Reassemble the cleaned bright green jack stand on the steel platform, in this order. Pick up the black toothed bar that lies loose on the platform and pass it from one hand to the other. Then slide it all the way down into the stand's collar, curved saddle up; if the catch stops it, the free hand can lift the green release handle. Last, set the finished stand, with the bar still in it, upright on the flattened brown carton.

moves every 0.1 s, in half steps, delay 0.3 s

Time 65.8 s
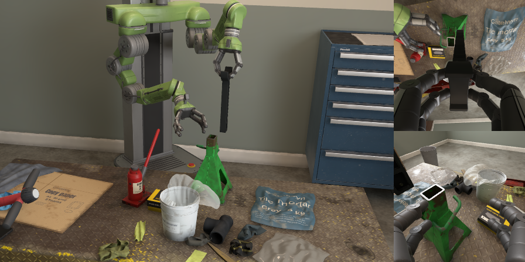C523 R499683691533547418408499462094t519445646i518555647m482555647r482445647e423676792 L532620687490594468595500470023t519519646i518480646m482480646r482519646e522601771

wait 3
R489494508500504500500 L481492497
R480490512500510500500 L463492487500502500500i501539478m501538479r501464481
R476490515498510498500 L452490483500504500500
R476490513498510498500 L452488483i501539477m501538479r501464480
R480492512500510500500 L463492487498502500500e476432515
R488492510500506500500 L475496497e485444515
R495496507 L489496504e492470510
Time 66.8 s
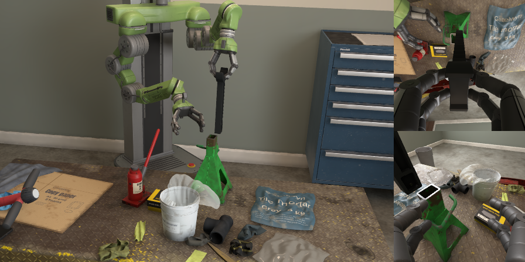C523 R495682693529547417406500467094t519445646i518555647m482555647r482445647e421676794 L526621683489594469595501469023t519519646i518480646m482480646r482519646e519596771

L497492507500502498500e497492507
Le498498502
hold
hold
hold
